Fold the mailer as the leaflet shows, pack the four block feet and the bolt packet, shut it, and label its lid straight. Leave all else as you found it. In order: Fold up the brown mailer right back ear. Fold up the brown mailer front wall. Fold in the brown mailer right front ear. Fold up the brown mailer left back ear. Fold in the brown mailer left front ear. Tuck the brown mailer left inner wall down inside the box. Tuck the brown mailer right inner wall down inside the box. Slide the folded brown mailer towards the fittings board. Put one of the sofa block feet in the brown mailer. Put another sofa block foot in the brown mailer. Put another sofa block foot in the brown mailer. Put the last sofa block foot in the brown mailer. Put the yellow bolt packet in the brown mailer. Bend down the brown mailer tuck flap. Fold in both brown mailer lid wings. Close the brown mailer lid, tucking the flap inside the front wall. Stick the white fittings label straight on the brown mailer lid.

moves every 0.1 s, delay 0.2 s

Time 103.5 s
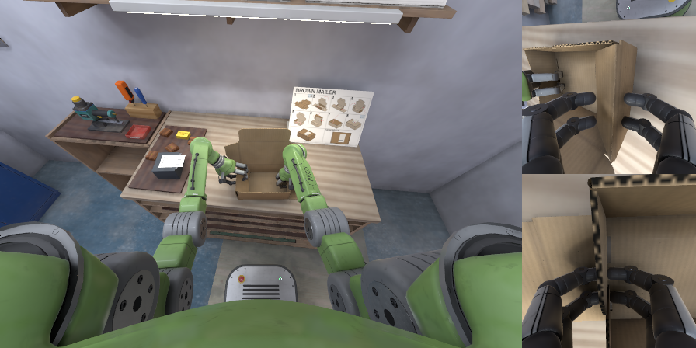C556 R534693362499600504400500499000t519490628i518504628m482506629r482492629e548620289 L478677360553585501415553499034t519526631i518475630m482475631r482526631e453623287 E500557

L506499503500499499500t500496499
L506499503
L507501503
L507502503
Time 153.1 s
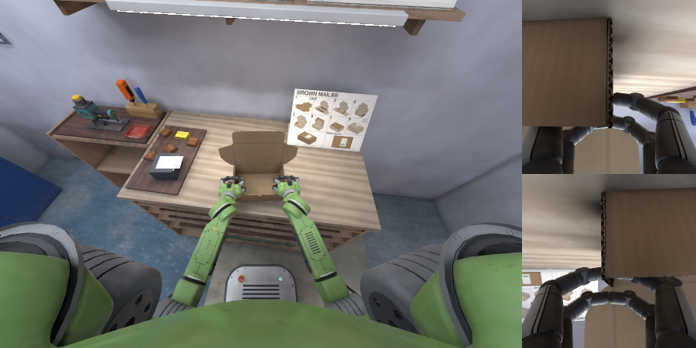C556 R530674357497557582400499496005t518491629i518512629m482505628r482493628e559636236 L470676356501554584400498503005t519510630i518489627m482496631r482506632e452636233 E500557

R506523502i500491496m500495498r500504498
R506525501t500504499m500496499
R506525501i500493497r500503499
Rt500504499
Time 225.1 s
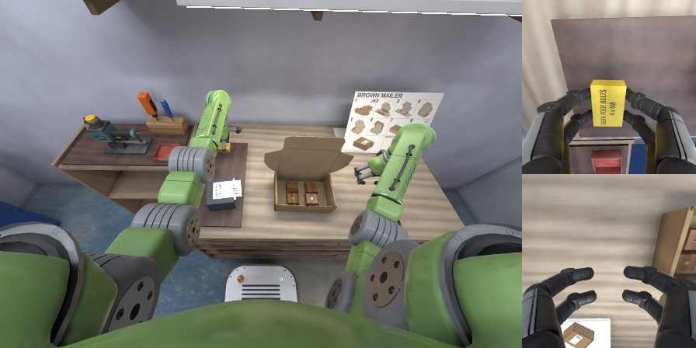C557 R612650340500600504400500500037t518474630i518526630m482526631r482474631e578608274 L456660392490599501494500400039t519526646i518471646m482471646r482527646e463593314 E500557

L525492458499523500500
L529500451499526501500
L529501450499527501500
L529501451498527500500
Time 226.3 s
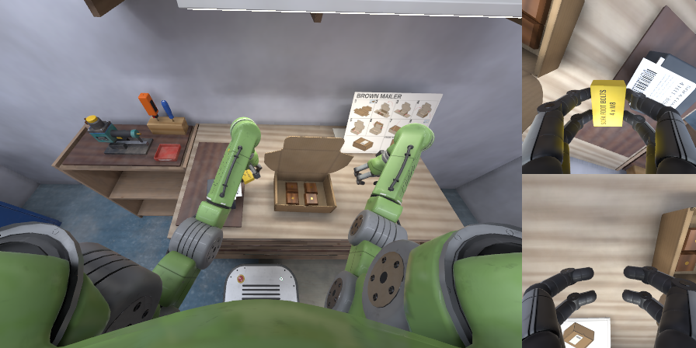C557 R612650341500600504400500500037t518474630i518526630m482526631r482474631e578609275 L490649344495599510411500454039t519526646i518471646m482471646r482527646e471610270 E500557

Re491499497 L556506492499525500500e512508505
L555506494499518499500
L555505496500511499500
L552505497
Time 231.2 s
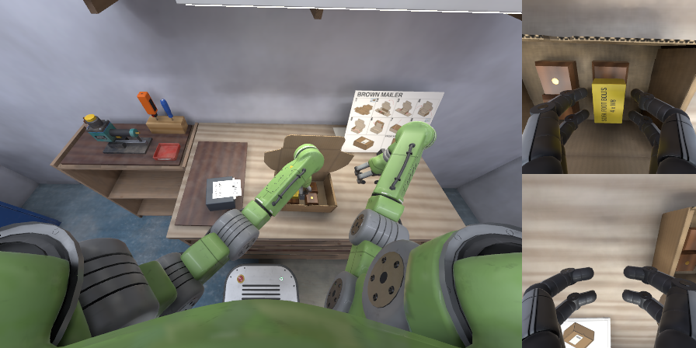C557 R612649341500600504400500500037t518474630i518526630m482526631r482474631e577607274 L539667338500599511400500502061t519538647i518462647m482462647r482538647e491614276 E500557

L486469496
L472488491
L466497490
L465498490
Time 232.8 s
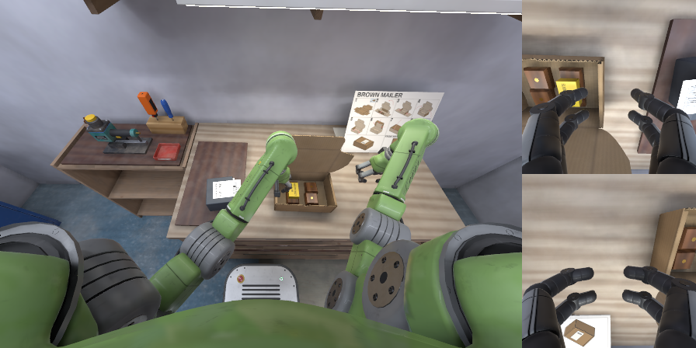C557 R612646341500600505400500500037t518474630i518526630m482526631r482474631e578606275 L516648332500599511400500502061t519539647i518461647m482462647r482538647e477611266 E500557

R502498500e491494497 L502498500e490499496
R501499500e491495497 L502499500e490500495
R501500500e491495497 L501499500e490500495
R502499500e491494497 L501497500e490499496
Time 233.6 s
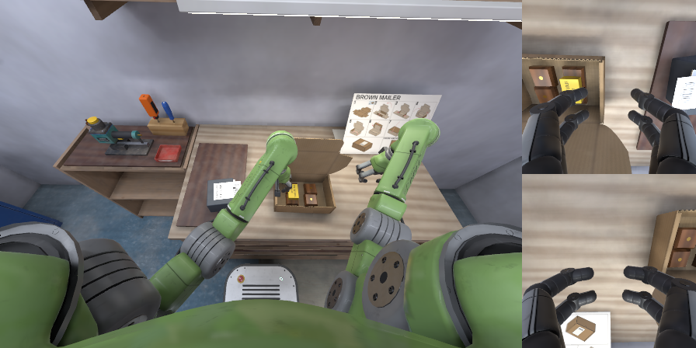C557 R612646341500600504400500500037t518474630i518526630m482526631r482474631e578606275 L516648331500599510400500502061t519539647i518461647m482462647r482538647e477611266 E500557

R502498500e491494497 L501497500e490499496
R502499500e491495496 L502498500e490499495
R502498500e491494497 L502498500e490499495
R502498500e491494497 L502497500e490499496
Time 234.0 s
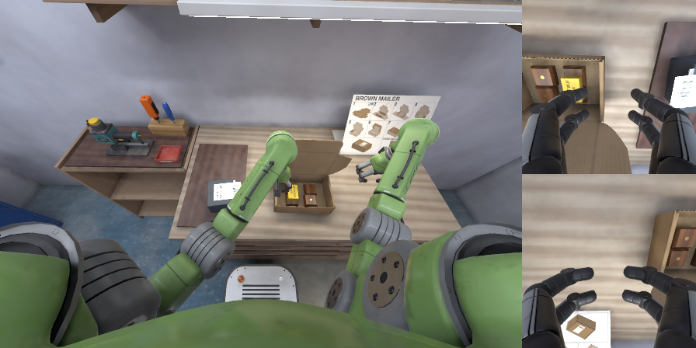C557 R612646341500600504400500500037t518474630i518526630m482526631r482474631e578606275 L516648331500599510400500502061t519539647i518461647m482462647r482538647e477611266 E500557

R501499500e490495496 L502498500e490500496
R501500500e490495496 L501499500e490500495
R502499500e491494497 L501498500e490499495
R502498500e491494497 L502496500e490498496
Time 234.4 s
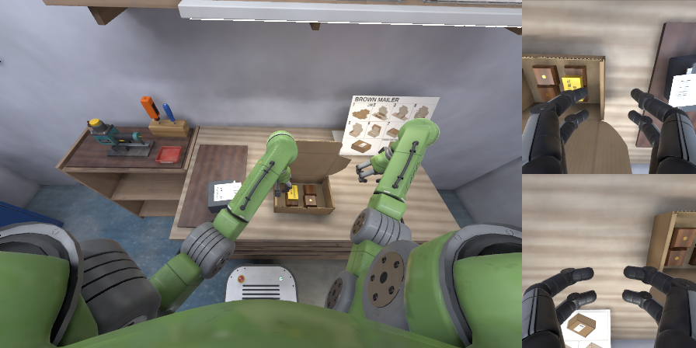C557 R612646341500600504400500500037t518474630i518526630m482526631r482474631e578606275 L516649331500599510400500502061t519539647i518461647m482462647r482538647e477611266 E500557

R502498500e491494497 L502497500e490499496
R502498500e491494497 L502498500e490499495
R501498500e490494497 L501497500e490499495
R501499501e490494497 Le490499495
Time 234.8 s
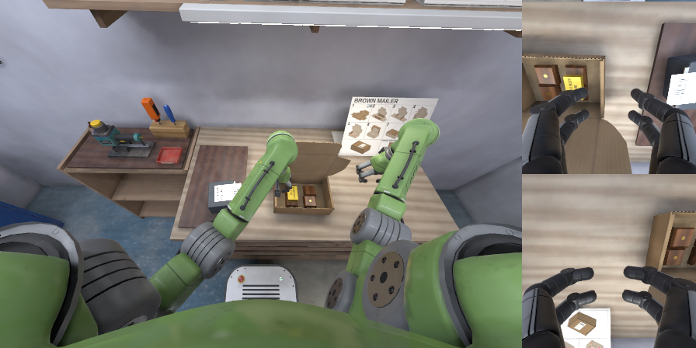C557 R612646341500600504400500500037t518474630i518526630m482526631r482474631e578606275 L516649331500599510400500502061t519539647i518461647m482462647r482538647e477611266 E500557

R502498501e491494497 L502498500e490499495
R502498500e491494497 L502497500e490499496
R502499500e490495496 L502497500e490499496
R502499500e490495496 L502498500e490500495
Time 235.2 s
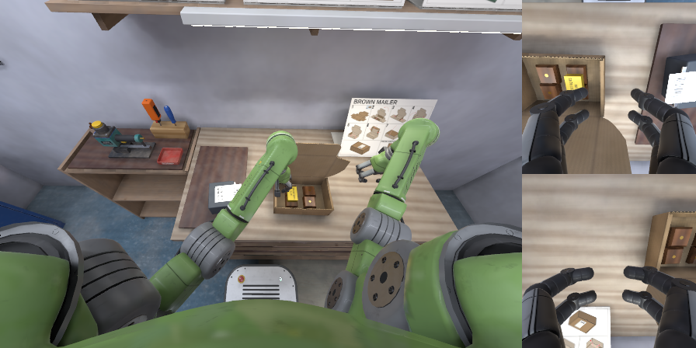C557 R612646341500600504400500500037t518474630i518526630m482526631r482474631e578606275 L516649331500599510400500502061t519539647i518461647m482462647r482538647e477611266 E500557

R501499500e490495497 L502499500e490500495
R501500500e490495497 L501499500e490500495
Re491495497 Le490499495
hold
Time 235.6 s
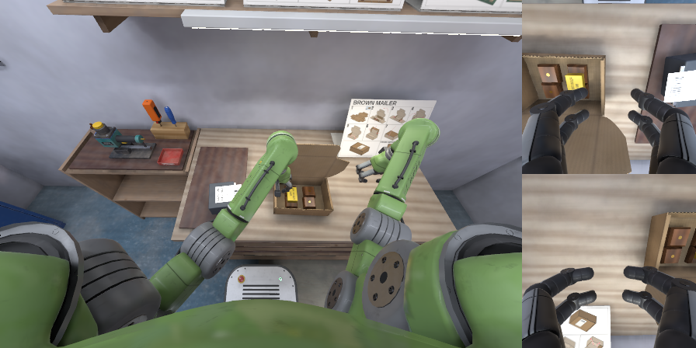C557 R612646341500600504400500500037t518474630i518526630m482526631r482474631e578606275 L516649331500599510400500502061t519539647i518461647m482462647r482538647e477611266 E500557

hold
hold
hold
B496494499
B490483498
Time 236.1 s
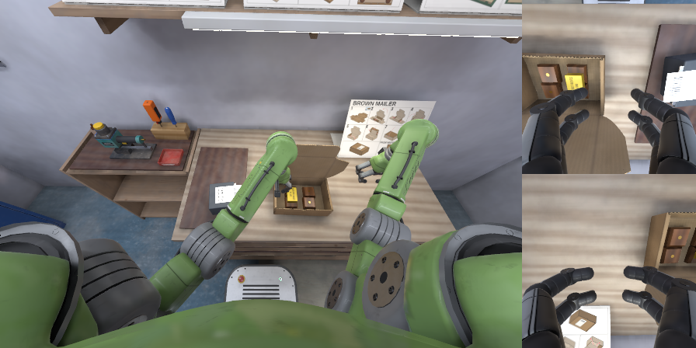C557 R612647341500600504400500500037t518474630i518526630m482526631r482474631e578606275 L516649331500599510400500502061t519539647i518461647m482462647r482538647e477611266 E500557

B482471498
B476461497
B471454496
B469450495
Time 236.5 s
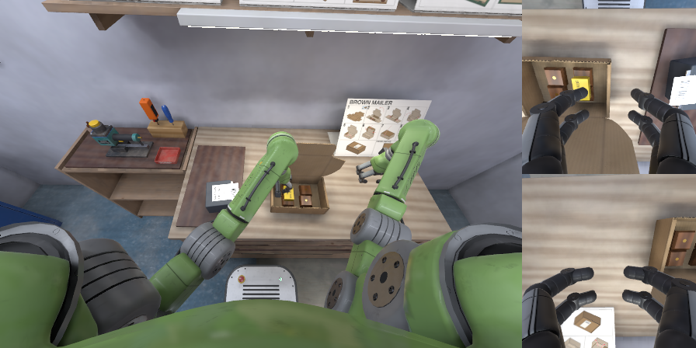C557 R614646340501600504400501500037t518474630i518527630m482526631r482474631e581606273 L517649330501600510400500502061t519539647i518461647m482462647r482538647e480610264 E500557

B470451495
L498502502 B473456496
B478459496
B485472497
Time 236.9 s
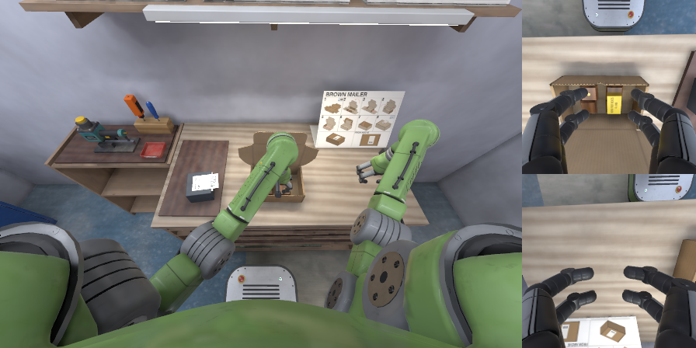C557 R610648341499600505400499500037t518474630i518527630m482526631r482474631e574607275 L514649331499599511400499502061t519539647i518461647m482462647r482538647e473611266 E500557

B492488499
hold
hold
hold
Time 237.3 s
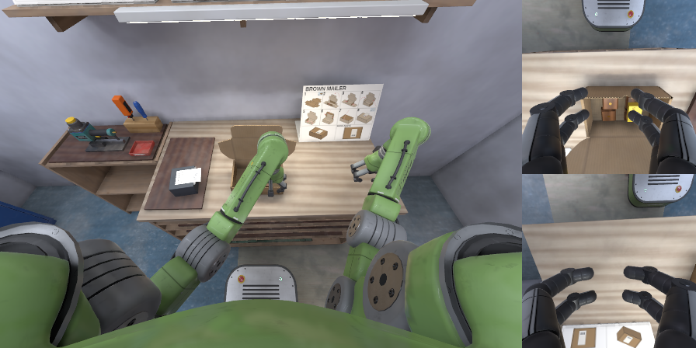C557 R603648343499600505400499499037t518474630i518526630m482526631r482474631e564607277 L506649333499599511400499502061t519539647i518461647m482462647r482538647e463613268 E500557

R506507508
hold
hold
hold
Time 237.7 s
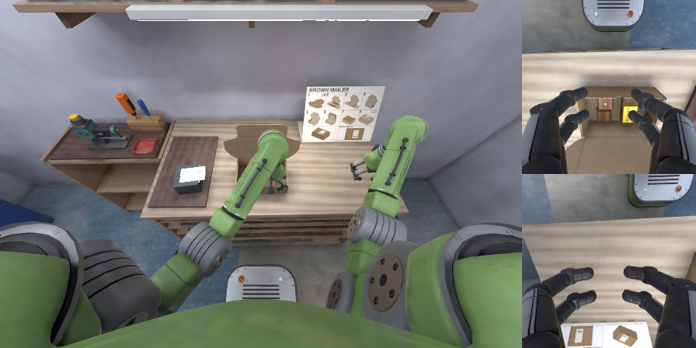C557 R606647345500600504400500500037t518474630i518526630m482526631r482474631e571606280 L509650336500599510400500502061t519539647i518461647m482462647r482538647e470612271 E500557

hold
hold
R495499499501499500500t500501500 L496502500t500499500i500501500m500501500r500499500 B500500500
R478498506502494499500t500505500i500495500m500495500r500505500 L484508512499500498500t500494500i500506500m500506500r500494500
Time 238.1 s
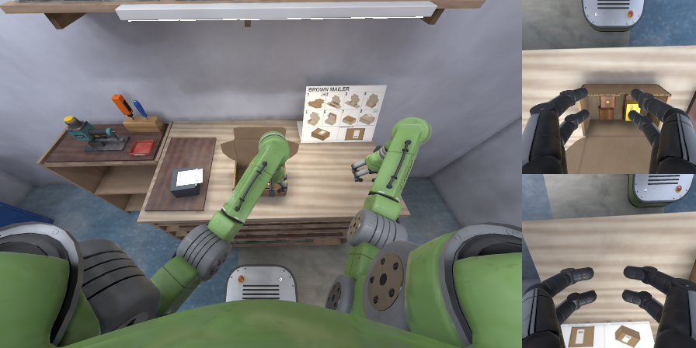C557 R605648341500600504400500499037t518474630i518526630m482526631r482474631e568607274 L509650332500599510400500502061t519539647i518461647m482462647r482538647e467612265 E500557

R458496513504488497500 L471514524497500497500t500488500i500512500m500512500r500488500
R448495514505486497500i500495500r500504500e478508489 L464516528497500496500t500488500i500512500m500512500r500488500e494500504
R446492512505485497500t500502499i500495498m500494498r500505498 L462514525497499496500t500489500i500512500m500511500r500489500
R447492510505485497500t500499500i500499500m500499500r500501500 L462513523498499496500t500495499i500507499m500507499r500493499
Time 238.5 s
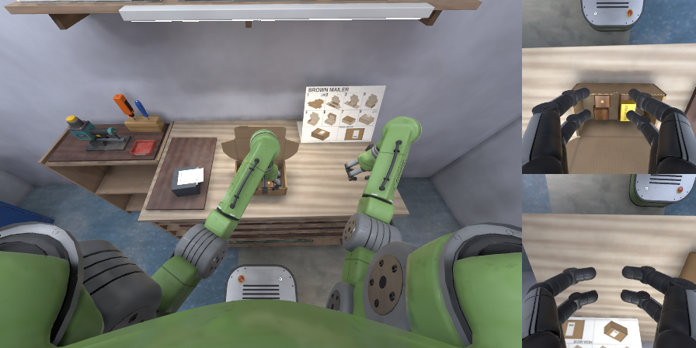C557 R595646344502600508401502490030t518478630i518523630m482522631r482478631e563608273 L502652337502600509400502502050t519533647i518466647m482467647r482533647e465614269 E500557

R448492509505485498500t501500500i500496499m500497499r500504499 L463514523498500497500t500498500i500502500m500502500r500498500
R449493510505485498500t500500501i500501501m500502501r500498501 L464515524498500497500t500498499i500503499m500503499r500497499
R449494511505485498500 L465515525498499497500t500492498i500511497m500510497r500490497
R448494512505486498500 L464515525498499497500t500499500i500502500m500502500r500497500
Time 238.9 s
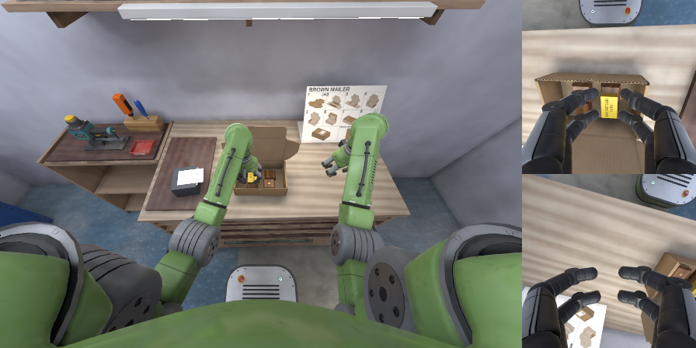C557 R573641348504598517405509469025t518478630i518520630m482519630r482481630e556611268 L486658347508600504400508501030t519523646i518477646m482477646r482523646e461614273 E500557

R448494512505486498500 L466514523498500497500t500495499i500508498m500508498r500492498
R448493511505485498500 L479509515499500498500t500504502i500495502m500496502r500505502
R450492511505485498500 Lt500503501
R452491511505484498500
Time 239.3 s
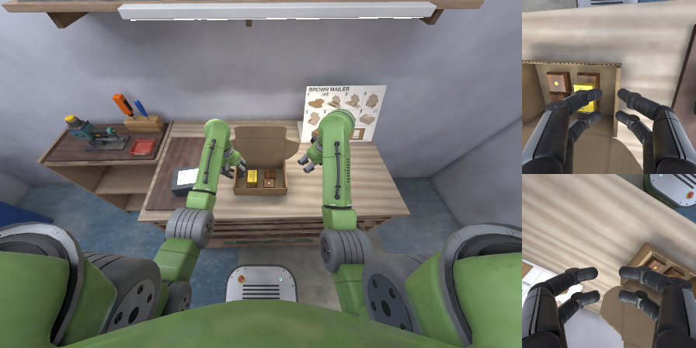C557 R550638353504597526415517450026t518479631i518521630m482520630r482479630e550612268 L471663357514599500401514500020t519519646i518483645m482482645r482518645e455614282 E500557

R453488512505483497500
R460478516503479495500
R466469520500475493500 Lm500499500
R468464522500474491500
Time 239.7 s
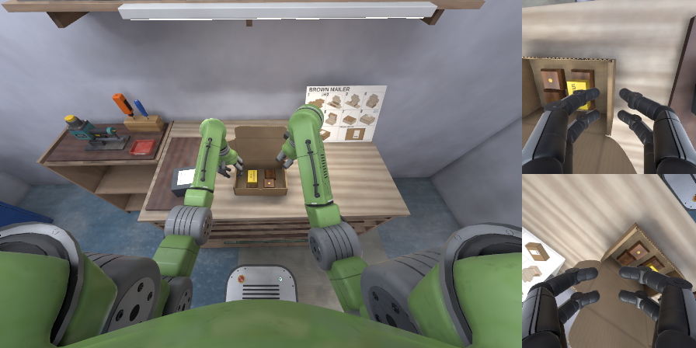C557 R528632357501594534431525433026t518479631i518521630m482520630r482479630e544611271 L469664358514599500401514500027t519522647i518479647m482479647r482522647e455614283 E500557

R469465522500474491500e480474532
R470471524499475492500
R472480528498477493500
R475495532497481494500
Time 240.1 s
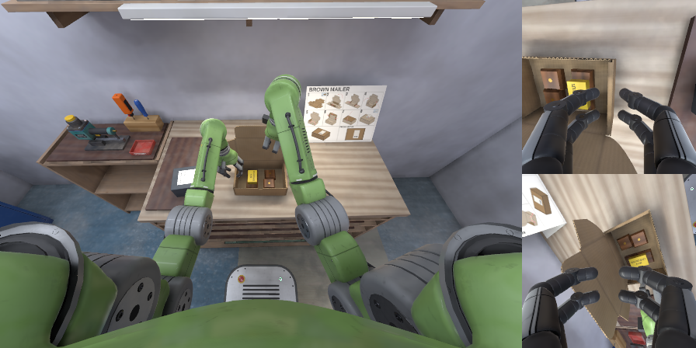C557 R513617366501594534465532412026t518479631i518521630m482521630r482479630e535601285 L469664358514599500401514500027t519522647i518478647m482478647r482522647e455614282 E500557

R480508534496486496500
R488511526497491498500
R495507514500495499500
R500504505
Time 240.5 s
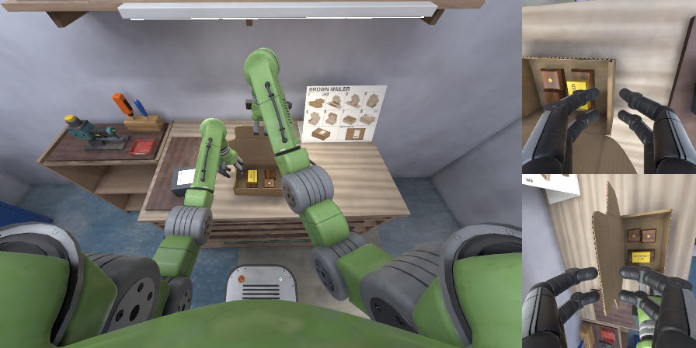C557 R501613379501596528496528404026t518479631i518521630m482521631r482479630e527591299 L469664358514599500401514500027t519522647i518478647m482478647r482522647e455614282 E500557

R502503501501500501500
hold
hold
hold
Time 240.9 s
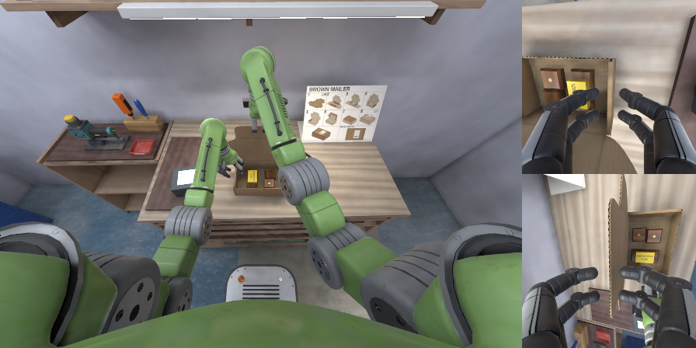C557 R499614382500596528501528404026t518479631i518521630m482521631r482479630e526590302 L469664358514599500401514500027t519522647i518478647m482478647r482522647e455614282 E500557

hold
R501502501 L500502502
L500502503
hold
hold
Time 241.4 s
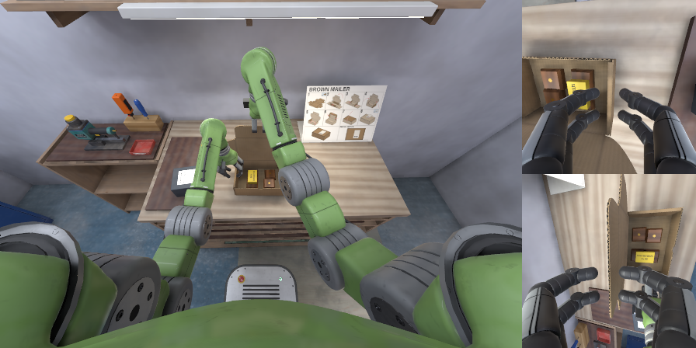C557 R499614382500596528500528404026t518479631i518521630m482521631r482479630e526591302 L469664358514599500401514500027t519522647i518478647m482478647r482522647e455614282 E500557

hold
R502515504t500506500i500495500m500495500r500505500 L502517501t500495500i500505500m500505500r500495500
R503527507501500500500 L503532502
R503527506502500500500m500495500r500505500 L503530502t500495500i500505500m500505500r500495500
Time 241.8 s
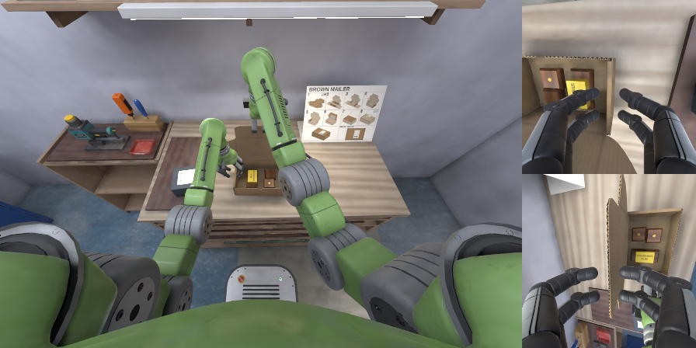C557 R499615382500596528500528404025t518479631i518521630m482520631r482479630e526591302 L469664358514599500401514500027t519522647i518479647m482478647r482522647e455614283 E500557

R502520503502500500500t500503500i500495500m500495500r500505500 L502520502t500495500i500506500m500505500r500495500
R501512500i500495500m500495500r500505500 L501511500t500495500i500505500m500505500r500495500
R501505500501500500500t500503500i500495500m500495500r500505500 Lt500495500i500506500m500505500r500495500
Rt500503500i500495500m500495500r500505500 Lt500495500i500506500m500505500r500494500
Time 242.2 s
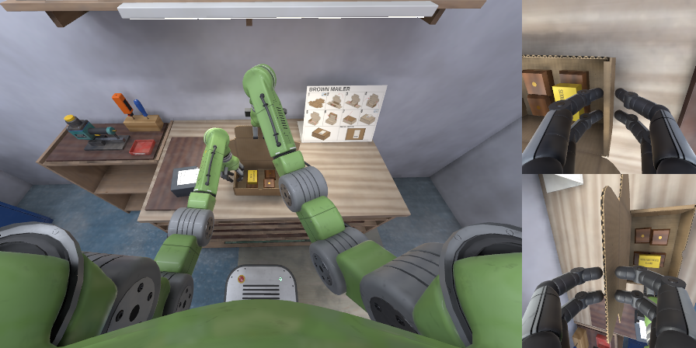C557 R500625383500595530500530405013t518485631i518515630m482514631r482485631e527597300 L470675358514599500401514500014t519515647i518485647m482484647r482516647e455618282 E500557

Rt500504500i500495500m500495500r500505500 Lt500495500i500501500m500506500r500494500
Rt500504500i500495500m500495500r500505500 L501502501t499500500i500500499m500501500r500494500
Rt500504500i500495500m500499500r500502500 Lt500494497i500512495m500510496r500491496
Rt500500499i500499499m500499499 L501503501500499500500t500482491i500529485m500527485r500475486
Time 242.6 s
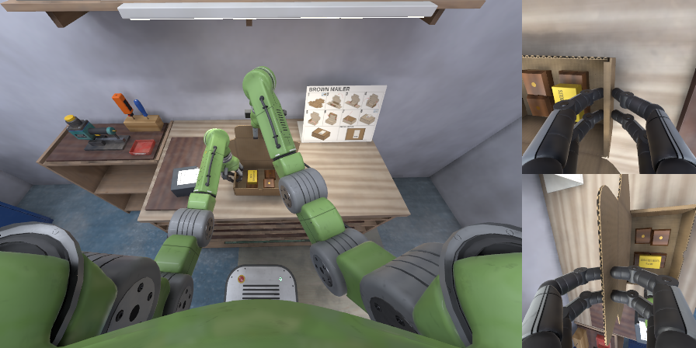C557 R500625384500595531501531405003t518489631i518509631m482509631r482491631e527598300 L469675359514599500401514500007t519510647i518487648m482488648r482511648e455619282 E500557

Rt500506495i500489493m500489492r500512492 Lt500473483i500541473m500540473r500463473
Rt500512490i500480485m500480485r500521484 Lt500471482i500543470m500542470r500460471
Rt501517487i500474479m500474479r500527478 Li500542470
Rr500525480 Lr500462472
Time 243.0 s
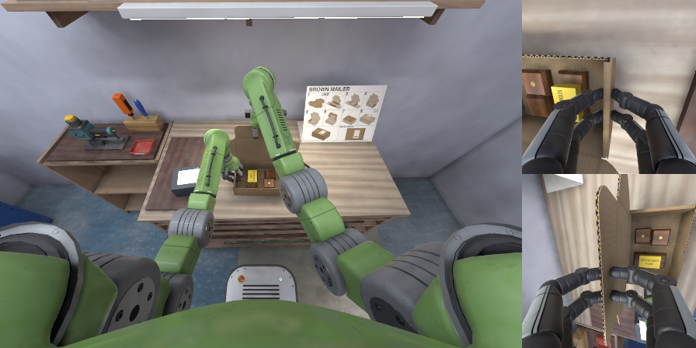C557 R500625383500595531500531405001t518491630i518508630m482508630r482491631e527598300 L470675358514599500401514499003t519508646i518489646m482489646r482508646e455619282 E500557

Rt500515489
Rt499514490 L501501500
hold
R501501499503500501500
R500504485512500501500
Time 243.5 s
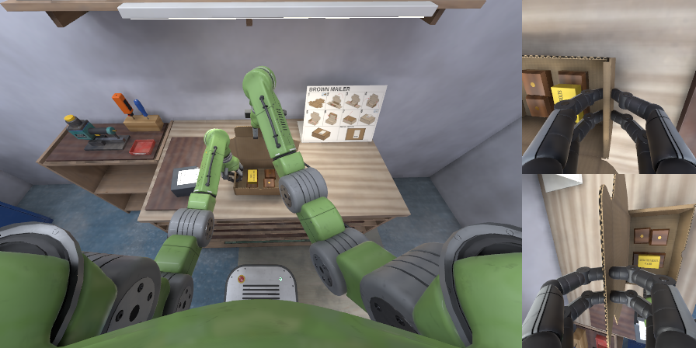C557 R500625383500595530501530405000t518492629i518507630m482507630r482493630e527598300 L470675359514599500401514499003t519508646i518489646m482490646r482508646e455619282 E500557

R500506471521501500500
R501507469525501500500
R501509477527500500500
R501510485527500500500
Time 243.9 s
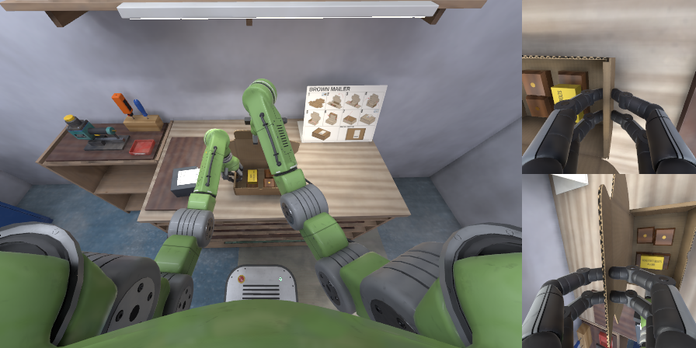C557 R500626377500589545500545411000t518492629i518507630m482507630r482493630e529609289 L470675358514599500401514499003t519508646i518489646m482490646r482509646e455619282 E500557

R501511491527501500500
R501513495528501500500
R501514498528501500500
R502515501528500500500
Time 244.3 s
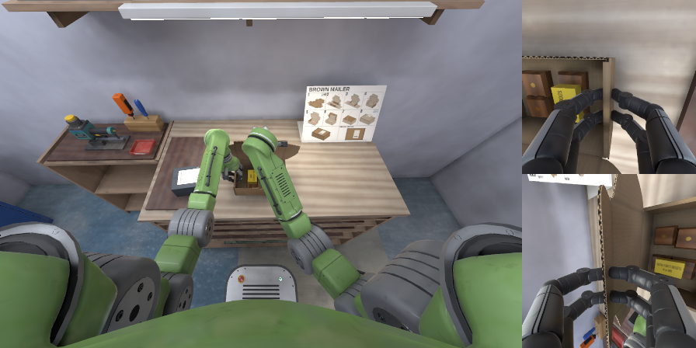C557 R500628371500566575500575434000t518492629i518507630m482507630r482493630e536628268 L470676359514599500401514499003t519508646i518489646m482490646r482509646e455619283 E500557

R502516503528500500500
R502519504528501499500e510510484 Le500506500
R502521505528501499500
R502523504527500499500
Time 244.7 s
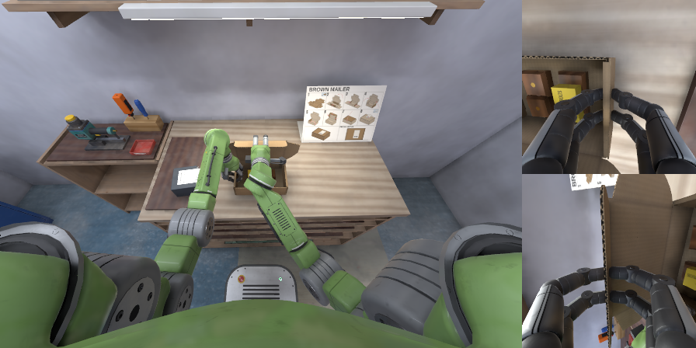C557 R500631371500530595499595470000t518493629i518507630m482507630r482492630e544638253 L470675359514599500401514499003t519508646i518489646m482490646r482509646e455619283 E500557

R502523505525500499500
R502524507525500499500i500476478m500476480r500525482
R502524509525500499500
R501519507518499499500
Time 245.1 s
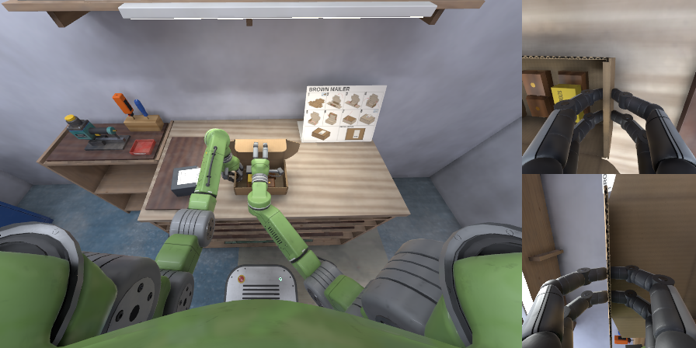C557 R500636373501490600499600510000t518493629i518506630m482506630r482492629e547643250 L470675359514599500401514499003t519508646i518489646m482490646r482509646e455621283 E500557

R500514504
hold
hold
R502505502487501499500t500509494i500482487m500483488r500518489
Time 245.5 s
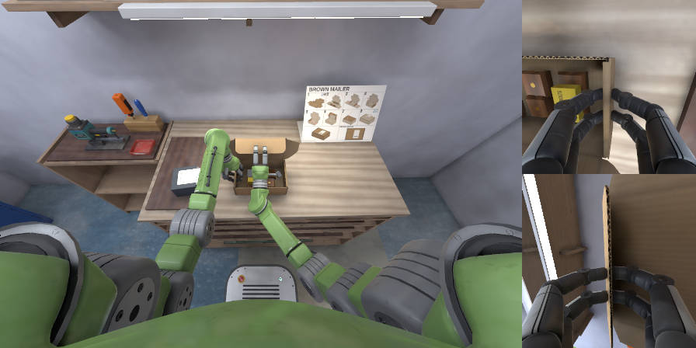C557 R500639375500464593499593536000t518492629i518506630m482506630r482492630e543645256 L470675359514599500401514499003t519508646i518489646m482490646r482509646e455621283 E500557

R502499502475501499500t500502499i500495497m500495498r500505498
R502495497472500499500t500499500i500501500m500501500r500500501
R502492493473499500500t500499500r500499500e507485490 Le500500499
R501489491473499500500t500498499i500502499m500502499r500499499
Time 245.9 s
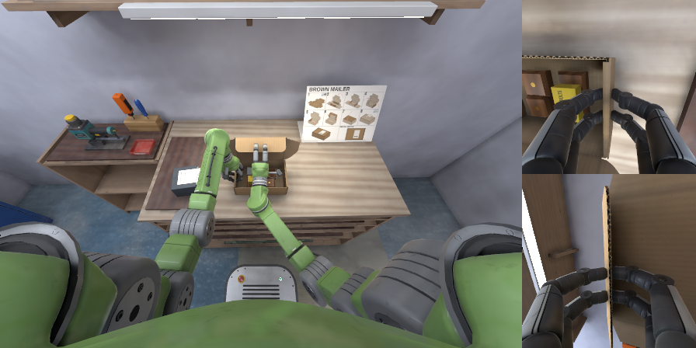C557 R500637375501480598499598520000t518492630i518506631m482506631r482491630e545644253 L470675359514599500401514499003t519508646i518489646m482490646r482508646e456620283 E500557

R500487489472500500500t500498499i500502499m500502499r500498499
R502485484471500500500t500493500i500509500m500509500r500493500
R506481480471499500500t500487502i500513500m500513500r500488500
R518483477473499500500t500489502m500512501
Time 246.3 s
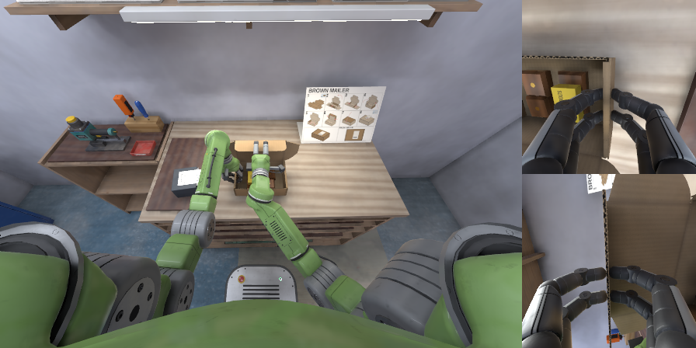C557 R500635371501520598499598480003t518489629i518508630m482508630r482489630e546640250 L469677359514599500401514499003t519508646i518489646m482490646r482509646e455623283 E500557

R532486476476500500500t501495500i500507500r500494500
R528492483483500500500m500503500
hold
hold
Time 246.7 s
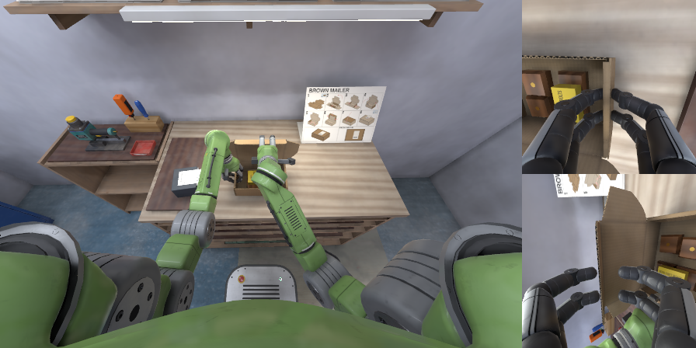C557 R508628360500555583500583445027t518477631i518520630m482521631r482479630e545633253 L470677359514599500401514499003t519508646i518489646m482490646r482508646e455622283 E500557

hold
R517502504492497508500 Lt500475485i500539474m500538473r500464475
R534502505484493516500 Lt500488494i500520491m500519490r500482491
R540501506482491519500 Lt500501500i500500501m500501500r500500501
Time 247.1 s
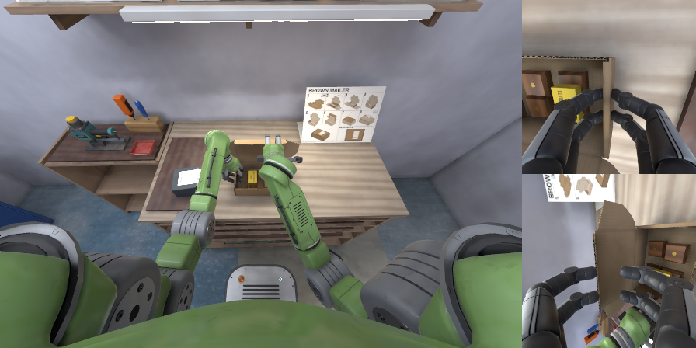C557 R511627358500561580500580439028t519478630i518522630m482522630r482478630e545631253 L470677359514599500401514499003t519508646i518489646m482490646r482508646e455622283 E500557

R539501506483491519500 L501501502i500499500m500499500r500501500
R538501506483491519500 L501501502t500501500i500499500m500499500r500501500
R536503508483490519500 L501498502t500501499i500498499m500498499r500501499
R531510515482491517500 L501480502t500503499i500497499m500497499r500502499
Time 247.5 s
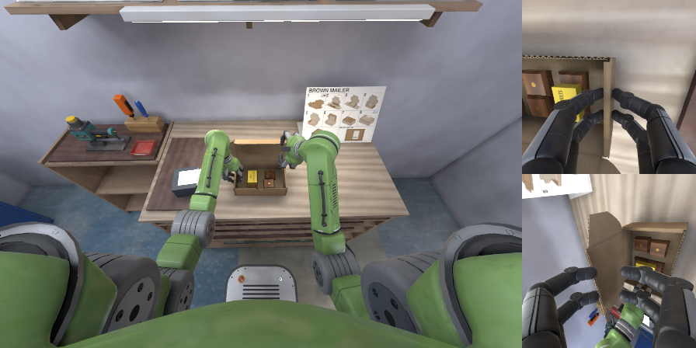C557 R525628360473575561491561421028t519478630i518522630m482522630r482478630e549626260 L469677359514599500401514499007t519511646i518488648m482488647r482511647e455622283 E500557

R527517523482492514500 L499463502501502500500t500510500i500492499m500491500r500510499
R522525531482493512500 L489466502506511500500m500492500r500510500
R519531535481494510500 L479478503512521499500t500506501m500495500r500507500
R515530533483495508500 L477485503513523499500
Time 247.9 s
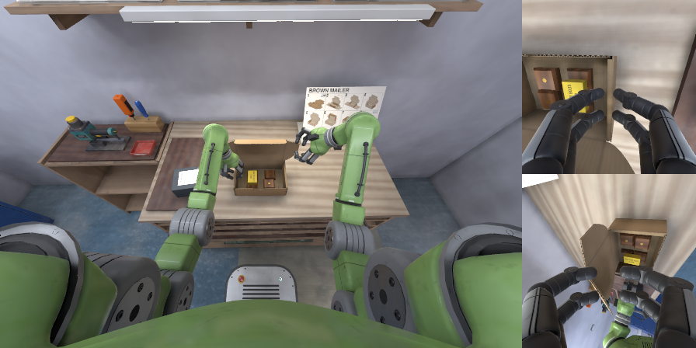C557 R539631365447578534490535407028t519478630i518522630m482522630r482478630e558616276 L469668359514599502401514500015t519515646i518484646m482484646r482514646e455619283 E500557

R512527530486496506500e516470548 L479488503512520499500
R509522524489497505500e514471540 L479488503512520499500
R504513513 L477486504514523499500
R500506504499501500500 L475485505515525498500
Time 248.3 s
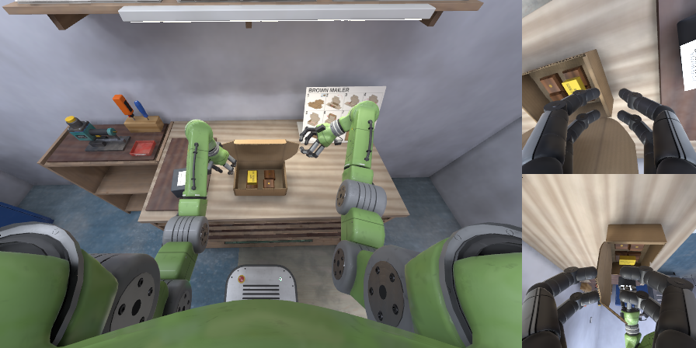C557 R546643378434575508497508400028t519478630i518522630m482522630r482478630e566604299 L460658360518597515406512533026t519521647i518479646m482479646r482521646e451622277 E500557

R498502500500501499500 L477483507515526497500
L481484511513527495500
L488486518509528492500
L493487524507529490500
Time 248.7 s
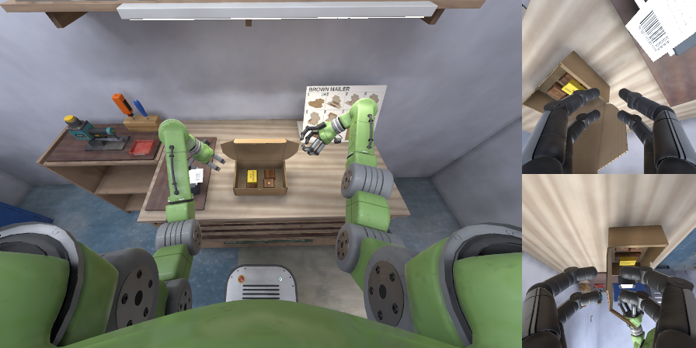C557 R547644381432574504497503400028t519478630i518522630m482522630r482478630e568599305 L450650363529591528426503567026t519521647i518479646m482479646r482521646e445623276 E500557

L496487527506529490500
L496487527506529490500
L496487526506528490500
L498489522506524491500
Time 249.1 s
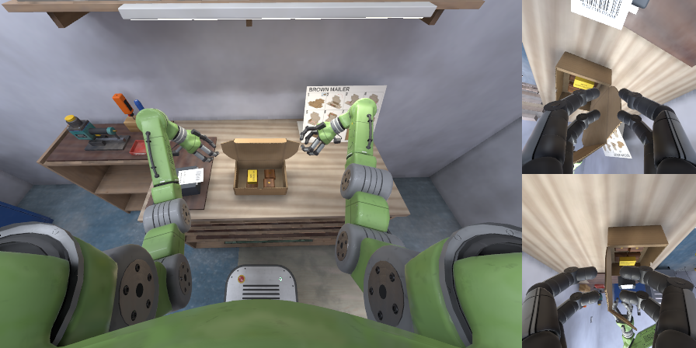C557 R547644381433574504497503400028t519478630i518522630m482522630r482478630e568599305 L447643372553582520462501593026t519521647i518479646m482479646r482521646e437615290 E500557

L504499512504513496500
L509508503
L510510500
L507507500500499500500
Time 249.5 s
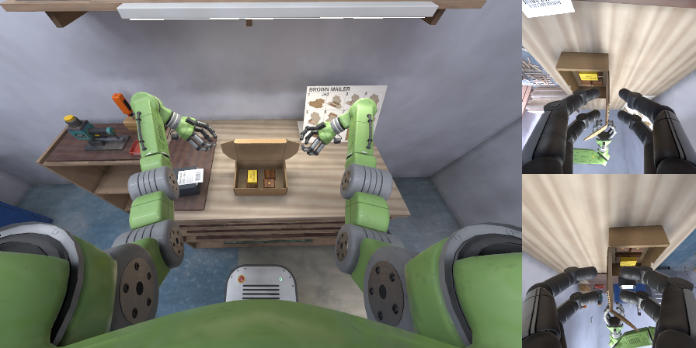C557 R547645381433574504497503400028t519478630i518522630m482522630r482478630e568599304 L447638379567574505496497600026t519521647i518479646m482479646r482521646e431603304 E500557

L504505500
hold
hold
hold
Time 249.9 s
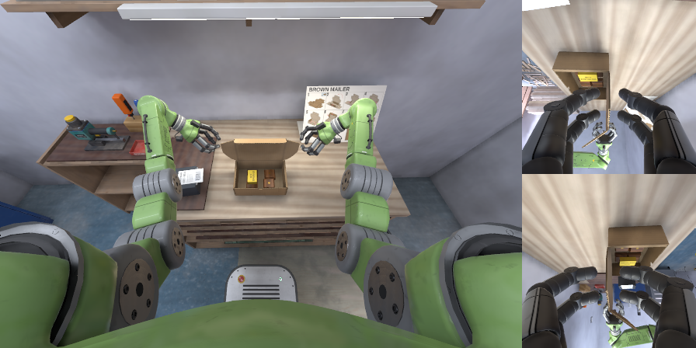C557 R547644381433574504497503400028t519478630i518522630m482522630r482478630e568599305 L450641380567574506495497600026t519521647i518479646m482479646r482521646e432605304 E500557

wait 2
R501501500 L500501500
R501500499 L500500500
hold
L501501500
